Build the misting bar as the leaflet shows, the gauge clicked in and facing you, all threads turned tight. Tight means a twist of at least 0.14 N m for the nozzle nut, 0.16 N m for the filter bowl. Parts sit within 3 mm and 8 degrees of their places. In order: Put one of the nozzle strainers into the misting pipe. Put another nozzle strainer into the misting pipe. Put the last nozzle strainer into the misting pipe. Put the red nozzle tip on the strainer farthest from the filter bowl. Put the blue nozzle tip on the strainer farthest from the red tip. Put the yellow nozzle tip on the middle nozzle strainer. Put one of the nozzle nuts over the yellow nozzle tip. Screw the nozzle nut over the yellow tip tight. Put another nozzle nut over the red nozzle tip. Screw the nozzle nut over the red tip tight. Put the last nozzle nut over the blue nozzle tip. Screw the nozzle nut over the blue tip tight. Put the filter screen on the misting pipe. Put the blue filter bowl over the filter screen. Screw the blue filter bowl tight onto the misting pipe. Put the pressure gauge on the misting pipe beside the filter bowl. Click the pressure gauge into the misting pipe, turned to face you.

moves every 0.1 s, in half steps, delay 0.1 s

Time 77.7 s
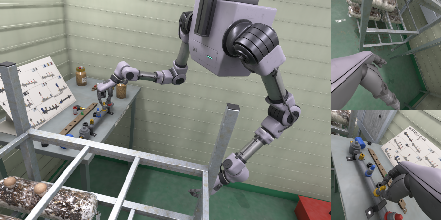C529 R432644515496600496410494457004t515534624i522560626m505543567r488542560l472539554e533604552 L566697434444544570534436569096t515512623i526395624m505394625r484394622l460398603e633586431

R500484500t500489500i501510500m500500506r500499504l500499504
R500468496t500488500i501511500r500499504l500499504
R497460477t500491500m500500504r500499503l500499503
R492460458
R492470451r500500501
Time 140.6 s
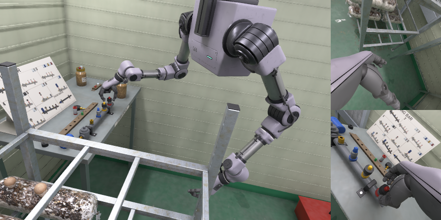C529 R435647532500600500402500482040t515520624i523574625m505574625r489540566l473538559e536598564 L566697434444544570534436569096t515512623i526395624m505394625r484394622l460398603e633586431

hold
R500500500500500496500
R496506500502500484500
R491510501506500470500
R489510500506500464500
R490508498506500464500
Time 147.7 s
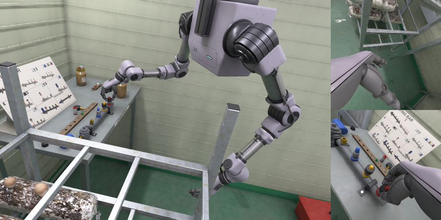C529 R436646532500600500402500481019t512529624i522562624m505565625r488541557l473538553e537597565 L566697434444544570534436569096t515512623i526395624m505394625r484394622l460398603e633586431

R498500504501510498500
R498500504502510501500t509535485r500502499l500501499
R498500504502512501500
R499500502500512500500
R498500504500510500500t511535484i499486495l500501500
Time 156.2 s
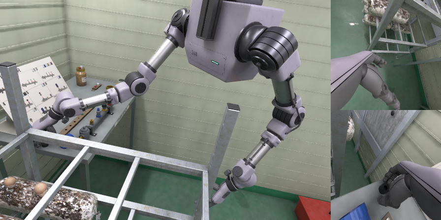C529 R386662437500600500410500457039t515520624i523574625m505574625r489540566l473538560e481593475 L570697420432544558522436574096t515512623i526395624m505394625r484394622l460398603e637586429

Rt500503500i500496500m500495500
Ri500496500m500495500
Rt500503500i500496500m500495500
Rt500503500i500496500m500495500
Rt500503500i500496500m500495500
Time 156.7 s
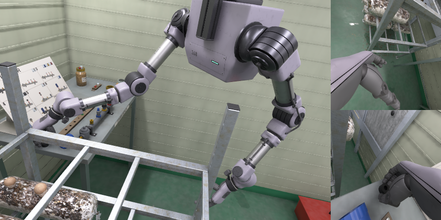C529 R386662437500600500410500457028t515524624i522568625m505566625r489540566l473538560e481593475 L570697420432544558522436574096t515512623i526395624m505394625r484394622l460398603e637586429

Rt500503500i500496500m500495500
Rt500499500i500496500m500500499
Ri500496500m500501499
Rt500501500i500501500m500498499
Rt500508499i500499500m500495500l500500499
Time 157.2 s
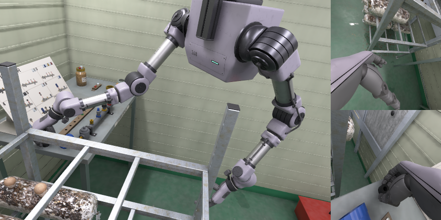C529 R385662437500600500410500457024t515524624i522563625m505563625r489540566l473538560e481593475 L570697420432544558522436574096t515512623i526395624m505394625r484394622l460398603e637586429

Rt501512498i500498499m500494499r500500497l500500497
Rt500507499i500498499m500496499
R500492500t500507499i500497499r500500497
R500474500t500508498m500495498r500500497l500500498
R511462515500502500500l500500498
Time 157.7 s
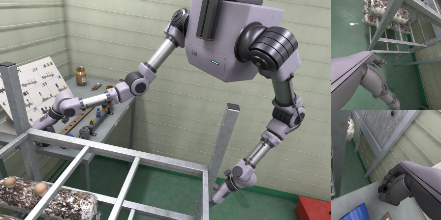C529 R386662437500600500410500457022t515526624i522563625m505562626r489540563l473538557e481593475 L570697420432544558522436574096t515512623i526395624m505394625r484394622l460398603e637586429

R531458541500504500500t501509498i500497499r500500497l500500498
R553462570500506500500i500496499m500494497r500501497l500500498
R566462588500506500500t501510498m500493497l500501498
R572462599501508498500t501512497i500495499r500501498l500501498
R575464602501508498500r500501498l500501498
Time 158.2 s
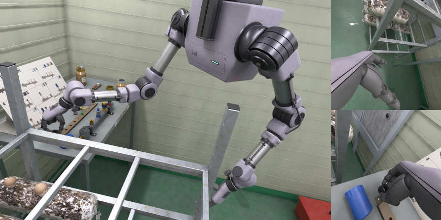C529 R395651449499600500408499460021t516526624i522563625m505561625r488541558l473538554e493603487 L570697420432544558522436574096t515512623i526395624m505394625r484394622l460398603e637586429

R575464600501508498500m500493497l500501498
R575464600499508497500r500501499
R575462600499508497500r500501499l500501499
R574464600501510498500
R572466597501510498500
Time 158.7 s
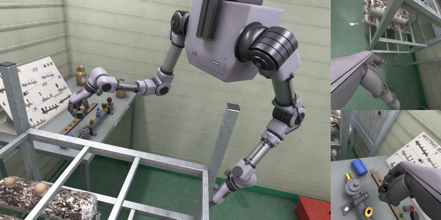C529 R414642475499600500406499467021t516526624i522563625m505561625r488542556l472540551e510607517 L570697420432544558522436574096t515512623i526395624m505394625r484394622l460398603e637586429

R568468593500508500500
R555480572
R533506542499502497500
R513518516499502497500
hold
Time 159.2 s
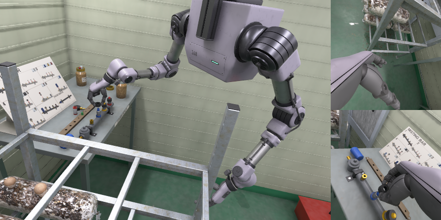C529 R429636495500600500404499473021t516526624i522563625m505561625r488543556l472540551e519593550 L570697421432544559522436574096t515512623i526395624m505394625r484394622l460398603e637586429

hold
hold
hold
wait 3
R500504500
R498506499
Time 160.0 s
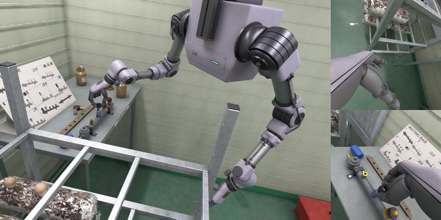C529 R430638496500600500404500473021t516526624i522563625m505561625r488543556l472540551e520593551 L570697420432544558521436574096t515512623i526395624m505394625r484394622l460398603e637586429

R496510498
R496510498
R498512499
R500510500
R500510500
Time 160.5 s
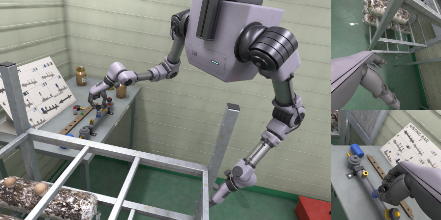C529 R429640495500600500404500473021t516526624i522563625m505561625r488543556l472540551e520594548 L570697420432544558521436574096t515512623i526395624m505394625r484394622l460398603e637586429

R500510500
R500512500
R500512500
R500512500
R500510500
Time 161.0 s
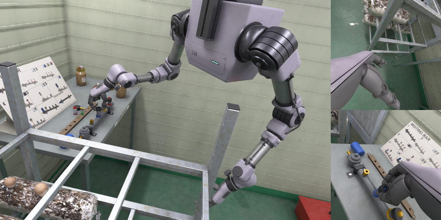C529 R429643495500600500404500473021t516526624i522563625m505561625r488543556l472540551e522596547 L570697420432544558521436574096t515512623i526395624m505394625r484394622l460398603e637586429

R500510500
R500512500
R500512500
R503510499
R500500500
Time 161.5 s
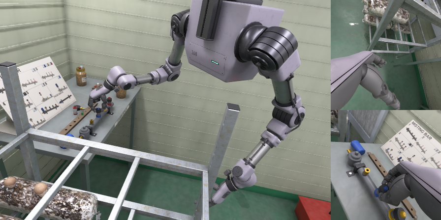C529 R429646496500600500404500473021t515526624i522562625m505561625r488543556l472540551e522597545 L570697421432544558522436574096t515512623i526395624m505394625r484394622l460398603e637586429

R502500501
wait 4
Rt500509498i500497499m500494498
Rt500503499i500499499m500498499
Rt500499500i500501500m500501500
hold
Rt500499500i500501500m500501500
Rt500499500i500501500
Rt500497500i500503500m500503500
Rt500494500i501508500m500509500r500499503l500499502
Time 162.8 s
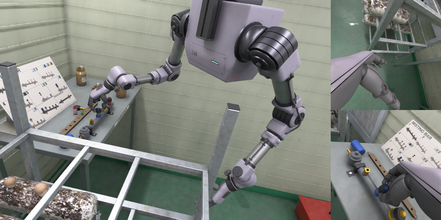C529 R429646496500600500404500473025t515524624i522565625m505564625r488543556l472540551e522597545 L570697420432544558522436574096t515512623i526395624m505394625r484394622l460398603e637586429

Rt500494500i501509500m500513499r500498506l501498505
Rt500497500m500508500r500497507l501498506
Rr500499506l500499505
Rt500501500r500500504l500500504
R500500500501500498500m500499500r500500503
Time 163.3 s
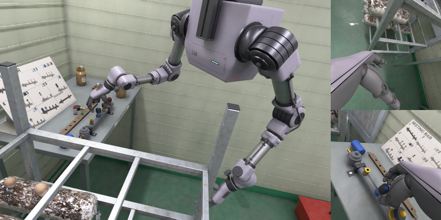C529 R429646496500600500404500473040t515519624i523574625m505575625r489540563l473538557e523597545 L570697420432544558522436574096t515512623i526395624m505394625r484394622l460398603e637586429

R496504498504500484500
R492510499508500471500
R486510497510500465500
R491512496510500465500
R491508490507500477500
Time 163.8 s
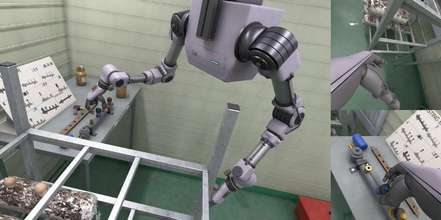C529 R428648495520598505406521474039t515520624i523574625m505574625r489540566l473538559e515599541 L570697420432544558521436574096t515512623i526395624m505394625r484394622l460398603e637586429

R491502485
R492500484
R488500487
R482498486
R477498486t500504500
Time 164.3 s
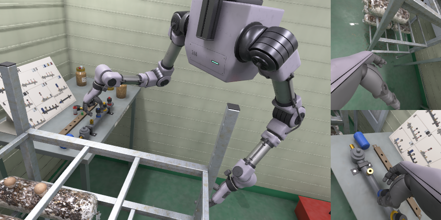C529 R426648492527596507407528475044t515516624i523574625m505574625r489540566l473538559e509602532 L571697420432544558521436574096t515512623i526395624m505394625r484394622l460398603e637586429

R473498493t500507500
R471498503t499509499
R473498517t497511499
R479498526t494512499
R493500534
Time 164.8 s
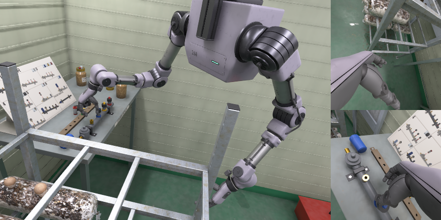C529 R421648491527596506407528475040t523519624i523574625m505574625r489540566l473538559e505602529 L570697420432544558521436574096t515512623i526395624m505394625r484394622l460398603e637586429

R504502538
R518504529t490496500
R527506518t492491501
R533506503t495487501
R532506491t499485502
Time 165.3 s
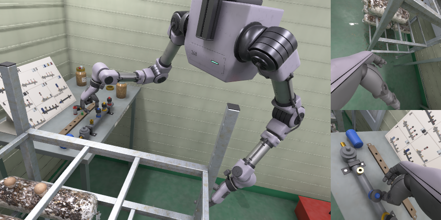C529 R423648497526596508407528475029t510530623i523574625m505574625r489540566l473538559e505599536 L570697421432544558522436574096t515512623i526395624m505394625r484394622l460398603e637586429

R523504481t503487502
R511500474t506491501
R498500473t506497501
R490500476t506501500
R481500483t505504500
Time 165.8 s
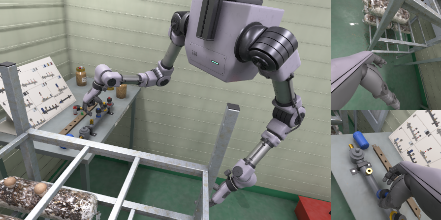C529 R426649492527596507407528474048t512512625i523574625m505574625r489540566l473538559e509601533 L570697420432544558521436574096t515512623i526395624m505394625r484394622l460398603e637586429

R474498494t504507500
R472498504t502509500
R474498515t499511499
R481500525t495512499
R491500533t494510499
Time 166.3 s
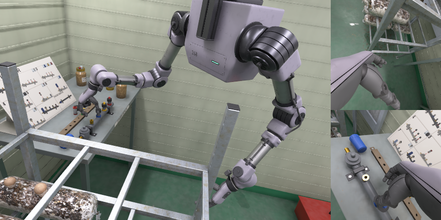C529 R421648491527596507407527475042t524517625i523574625m505574625r489540566l473538559e505602529 L571697420432544558521436574096t515512623i526395624m505394625r484394622l460398603e637586429

R504502536t488507499
R516504535t486500500
R530506521t489492501
R534506507t493487502
R532506491t498484503
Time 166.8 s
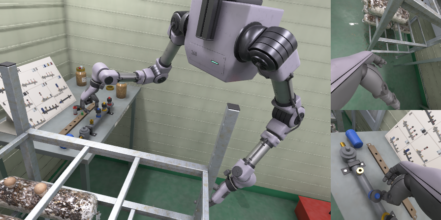C529 R422648497526596508407527475027t510532622i523574625m505574625r489540566l473538559e505599536 L570697421432544558522436574096t515512623i526395624m505394625r484394622l460398603e637586429

R525504482t502485502
R513502473t505490502
R501502472t507496501
R488500476t506500500
R481500483t505504500
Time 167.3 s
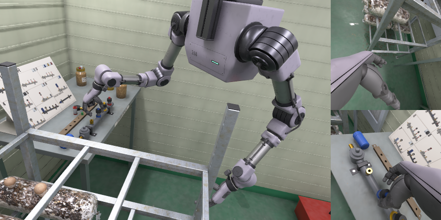C529 R426649492527596507407528474047t512512625i523574625m505574625r489540566l473538559e509601533 L570697420432544558521436574096t515512623i526395624m505394625r484394622l460398603e637586429

R475498492t504506500
R472498504t502509500
R474498515t500511499
R480498527t496513499
R493500534t494512499
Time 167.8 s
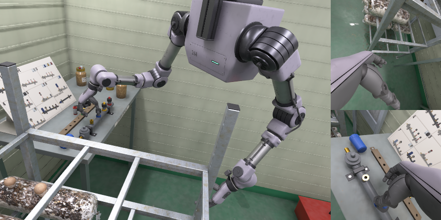C529 R421649491527596507407527475043t524516625i523574625m505574625r489540566l473538559e505602528 L571697420432544558521436574096t515512623i526395624m505394625r484394622l460398603e637586429

R503502536t488507499
R507504529t486500500
R509506515t489492501
Rt493488501
Rt496487502
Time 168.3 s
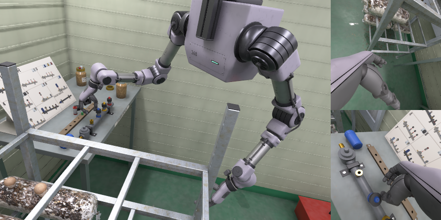C529 R420648496526596507407527475029t512530623i523574625m505574625r489540566l473538559e504600534 L570697420432544558522436574096t515512623i526395624m505394625r484394622l460398603e637586429

Rt499487502
R509502504t502488502
R519502506t504489501
R526502504t505490501
R529504497t507492501
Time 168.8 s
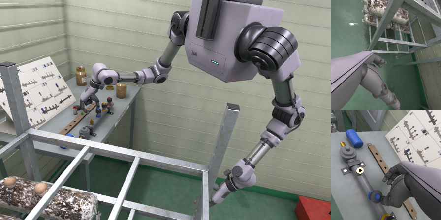C529 R422648497526596508407527474040t509519624i523574625m505574625r489540566l473538559e505599536 L570697421432544558522436574096t515512623i526395624m505394625r484394622l460398603e637586429

R525502487t507496500
R517500479t506500500
R505500476t503503500
R495502474t500506500
R487500479t498506500
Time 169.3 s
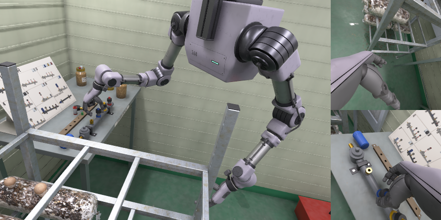C529 R426649493526596507407527474045t517514625i523574625m505574625r489540566l473538559e509601533 L570697420432544558521436574096t515512623i526395624m505394625r484394622l460398603e637586429

R477500486t498506499
R473498497t498506499
R470498509t497508499
R474498522t496509499
R484500534t493507499
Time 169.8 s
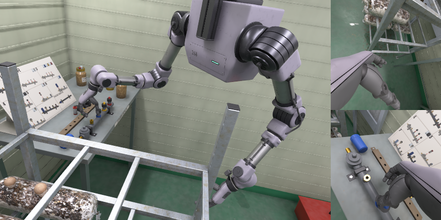C529 R421649490527596507407528475041t521518624i523574625m505574625r489540566l473538559e505602528 L571697420432544558521436574096t515512623i526395624m505394625r484394622l460398603e637586429

R497502540
R513504536t491498500
R527504524t494493501
R532504511t497491502
R533504498t500489502
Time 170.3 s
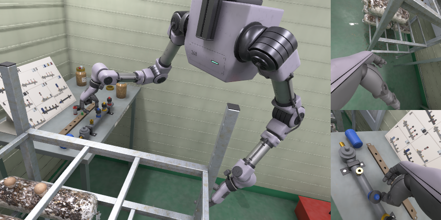C529 R422649498526596508407527475032t510528623i523574625m505574625r489540566l473538559e505599536 L570697421432544558522436574096t515512623i526395624m505394625r484394622l460398603e637586429

R528502485t502490502
R519502475t505493501
R508502471t505497501
R494500472t505500500
R483500478t504502500
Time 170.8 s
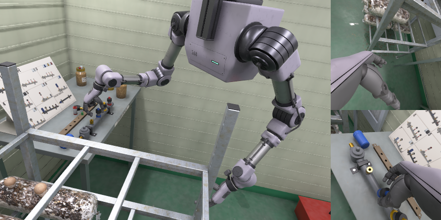C529 R427649493526596507407527474045t513515625i523574625m505574625r489540566l473538559e509601533 L570697420432544558521436574096t515512623i526395624m505394625r484394622l460398603e637586429

R475500487t503504500
R471498497
R470498509t499507499
R476498522t497508499
R481498531t494512498
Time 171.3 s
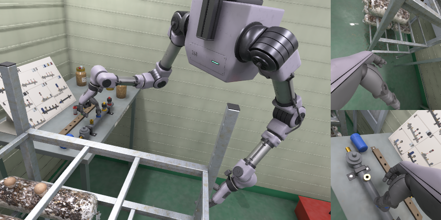C529 R422650491527596507407528475049t522511625i523574625m505574625r489540566l473538559e505603528 L571697420432544558521436574096t515512623i526395624m505394625r484394622l460398603e637586429

R491496537t493514499
R503498540t489513498
R514498538t485511499
R521500533t480508499
R525502523t477503500
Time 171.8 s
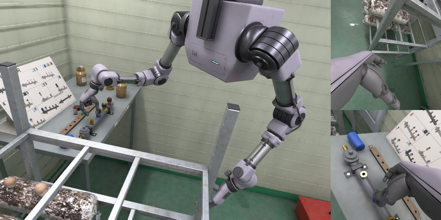C529 R422649494526596505407527476031t532528622i523574625m505574625r489540566l473538559e505600533 L570697419432544558521436574096t515512623i526395624m505394625r484394622l460398603e637586429

R525506513t475495501
R523506503t476489502
R521508507t479482502
R524508521t478478502
R526506532500486504500t480473502
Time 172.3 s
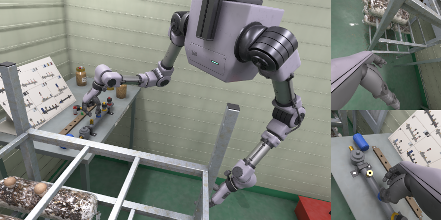C529 R426648491526596506407526475020t520539620i523574625m505574625r489540566l473538559e509602532 L570697420432544558522436574096t515512623i526395624m505394625r484394622l460398603e637586429

R519498532493468521500t480475501
R510488513484454533500t496491500
R511488500482452534500t510503501
R511490500485462526500t513508501
R504494500490480513500t510508501
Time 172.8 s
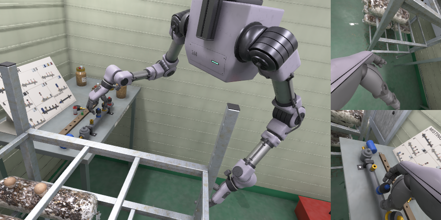C529 R430647496504600502416504446046t507513624i523574625m505574625r489540566l473538559e516593550 L570697420432544559522436574096t515512623i526395624m505394625r484394622l460398603e637586429

R501498498
Rt502502500
Rt501501500
Rt501502500i500497500m500497500
Rt500504500i500496500m500495500
Rt500504500i500496500
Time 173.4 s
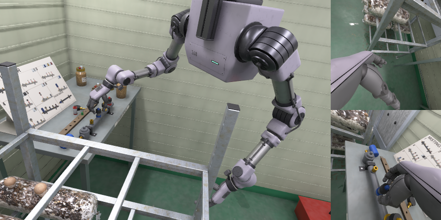C529 R430646495500600500419500442038t515520624i523573625m505572625r489540566l473538559e517589555 L570697420432544558522436574096t515512623i526395624m505394625r484394622l460398603e637586429

Rt500504500i500496500m500495500
Rt500504500i500496500m500495500
Rt500504500i500496500
Rt500504500i500496500m500501500
Rt500504500i500496500m500501500
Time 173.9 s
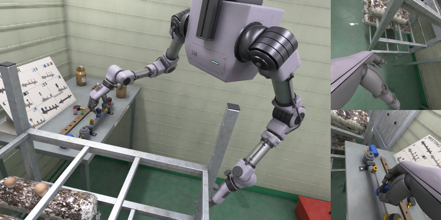C529 R430646495500600500419500442025t515527624i522566625m505567625r489540566l473538559e517589555 L570697420432544558522436574096t515512623i526395624m505394625r484394622l460398603e637586429

Rt500504500i500496500
Rt500503499i500498499m500498499
Rt501513496i500494498m500493498r500500498l500500498
Rt502520494i499490497m500490497r500500497
R500500500500506500500t502523492i499488496m500489496l500500497
R500500500502516501500t502523491i499488496m500489495r500500497
R499500502502526501500t502524491i499487496m500487495r500500497l500500498
R497500501500530500500l500500498
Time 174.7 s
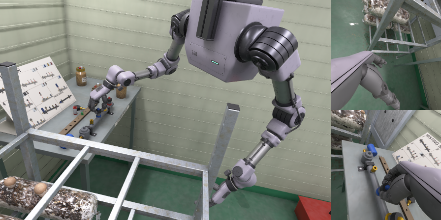C529 R430647495500600500415500448019t515531624i522564625m505566625r489540562l473538556e518590554 L570697420432544558521436574096t515512623i526395624m505394625r484394622l460398603e637586429

R497500501500530500500r500500497l500500498
R499500502500528500500t503527490i499486496m500486495l500501498
R499500502502528501500t504530488i499484495m500485494r500501497l500501498
R499500502502530501500l500501498
R499500502500530500500i499484494m500484493r500501498l500501498
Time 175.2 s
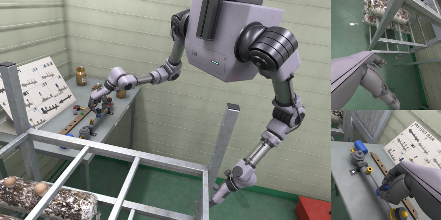C529 R430647495500600500404500472019t515531624i522563625m505566625r488541558l473539553e523596546 L570697420432544558521436574096t515512623i526395624m505394625r484394622l460398603e637586429

R498500504500528500500t504533485i499483493m500483492r500501499l500501498
R498500504502528501500t503530487i499484494m500484493r500501499
R498500504503530499500t504533485i499483494m500483493r500502499
R498500504501530498500
R500500504500528500500
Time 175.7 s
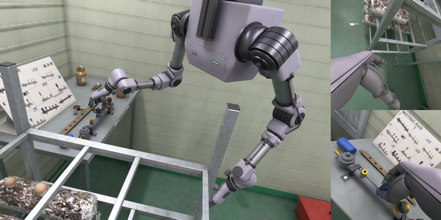C529 R430647495500600500400500498019t515531624i522563625m505565625r488543556l472540551e526602536 L570697420432544558521436574096t515512623i526395624m505394625r484394622l460398603e637586429

R500500504502528501500i499483493
R500500504503528499500
R498500504501530498500
R500500504500530500500
R500500504502530501500
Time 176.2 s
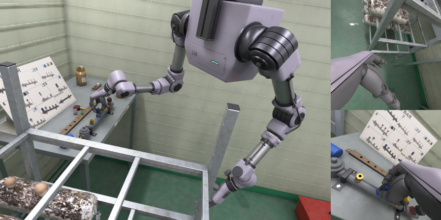C529 R430647495500600499403500524018t515531624i522563625m505565625r488543556l472540551e527606527 L570697420432544558521436574096t515512623i526395624m505394625r484394622l460398603e637586429

R500500504503528499500
R500500504501528498500
R500500504500528500500
R500500504502530501500
R502500505503530499500
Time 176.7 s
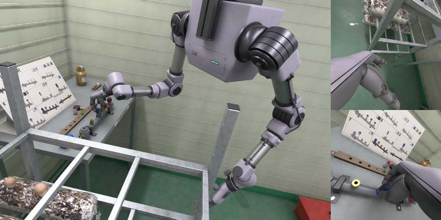C529 R429647495499600499412500548018t516531624i522563625m505565625r488543556l472540551e526608518 L570697420432544558521436574096t515512623i526395624m505394625r484394622l460398603e637586429

R502500505501530498500
R502500505501528498500
R502500505501524498500
hold
hold
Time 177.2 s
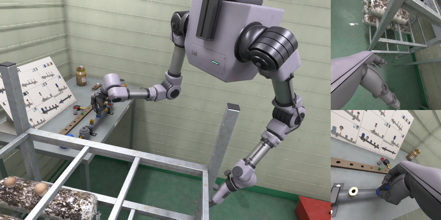C529 R429647495500600499426500567018t516531624i522563625m505565625r488543556l472540551e523610511 L570697420432544558522436574096t515512623i526395624m505394625r484394622l460398603e637586429

R501500503500500500500
hold
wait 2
R500500500500500500500t502532485m500483492
hold
hold
